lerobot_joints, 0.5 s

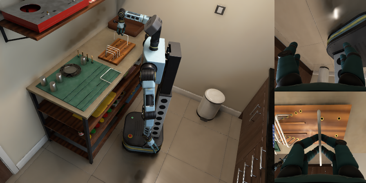R joints 84 98 -77 95 -89 97 -72, 358 -559 1028, 0 0 -100, -37 -93 0, 0, tips 18 -6 129, 19 3 129, -19 4 129, -19 -4 129. L joints -12 32 -76 42 -122 17 -22, -64 328 450, -31 -5 -95, 70 -68 -19, 112, tips 19 66 131, 19 -66 131, -19 -66 131, -19 66 131. Torso joints 716. Base. Camera 153 1289 2128, -1 -70 -72, -99 -8 10
{"right_j1.pos": 84.2, "right_j2.pos": 98.4, "right_j3.pos": -77.4, "right_j4.pos": 94.7, "right_j5.pos": -88.7, "right_j6.pos": 96.8, "right_j7.pos": -71.7, "right_grip.pos": 0, "right_thumb_x.pos": 18.5, "right_thumb_y.pos": -5.6, "right_thumb_z.pos": 129.3, "right_index_x.pos": 18.6, "right_index_y.pos": 3.1, "right_index_z.pos": 129.1, "right_middle_x.pos": -18.6, "right_middle_y.pos": 3.7, "right_middle_z.pos": 129.5, "right_ring_x.pos": -18.6, "right_ring_y.pos": -3.8, "right_ring_z.pos": 129.0, "left_j1.pos": -12.3, "left_j2.pos": 32.4, "left_j3.pos": -75.8, "left_j4.pos": 42.4, "left_j5.pos": -121.9, "left_j6.pos": 16.6, "left_j7.pos": -21.8, "left_grip.pos": 100, "left_thumb_x.pos": 18.6, "left_thumb_y.pos": 66.1, "left_thumb_z.pos": 131.0, "left_index_x.pos": 18.6, "left_index_y.pos": -66.1, "left_index_z.pos": 131.0, "left_middle_x.pos": -18.6, "left_middle_y.pos": -66.1, "left_middle_z.pos": 131.0, "left_ring_x.pos": -18.6, "left_ring_y.pos": 66.1, "left_ring_z.pos": 131.0, "t1.pos": 716.0, "forward.pos": 0.0, "left.pos": 0.0, "turn_left.pos": 0.0}

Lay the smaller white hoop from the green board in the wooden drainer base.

{"right_j1.pos": 84.3, "right_j2.pos": 98.5, "right_j3.pos": -77.3, "right_j4.pos": 95.0, "right_j5.pos": -88.7, "right_j6.pos": 96.9, "right_j7.pos": -71.6, "right_grip.pos": 0, "right_thumb_x.pos": 18.5, "right_thumb_y.pos": 2.9, "right_thumb_z.pos": 125.2, "right_index_x.pos": 18.6, "right_index_y.pos": -10.1, "right_index_z.pos": 121.9, "right_middle_x.pos": -18.6, "right_middle_y.pos": -10.3, "right_middle_z.pos": 121.7, "right_ring_x.pos": -18.6, "right_ring_y.pos": 9.0, "right_ring_z.pos": 121.7, "left_j1.pos": -12.2, "left_j2.pos": 32.3, "left_j3.pos": -75.8, "left_j4.pos": 42.1, "left_j5.pos": -121.3, "left_j6.pos": 16.5, "left_j7.pos": -22.3, "left_grip.pos": 100, "left_thumb_x.pos": 18.6, "left_thumb_y.pos": 66.1, "left_thumb_z.pos": 131.0, "left_index_x.pos": 18.6, "left_index_y.pos": -66.2, "left_index_z.pos": 131.0, "left_middle_x.pos": -18.6, "left_middle_y.pos": -66.2, "left_middle_z.pos": 131.0, "left_ring_x.pos": -18.6, "left_ring_y.pos": 66.2, "left_ring_z.pos": 131.0, "t1.pos": 716.0, "forward.pos": -1.2, "left.pos": 1.1, "turn_left.pos": 2.3}
